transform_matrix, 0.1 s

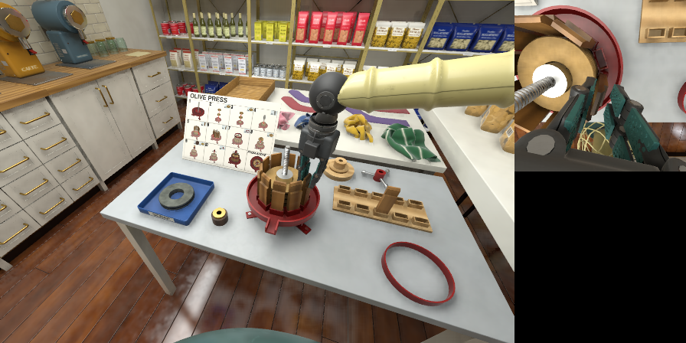R 601 -46 961, 0 3 -100, -43 -90 -3, 24. Head 11 40. Camera 134 15 1353, 75 14 -64, 19 -98 0
matrix: 0.903 -0.429 0.004 0.601 -0.429 -0.903 0.028 -0.046 -0.008 -0.027 -1.000 0.961; gripper: 0.024
head: 0.186 0.698

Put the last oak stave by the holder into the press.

matrix: 0.904 -0.427 0.005 0.601 -0.427 -0.904 0.030 -0.046 -0.009 -0.029 -1.000 0.961
head: 0.189 0.696
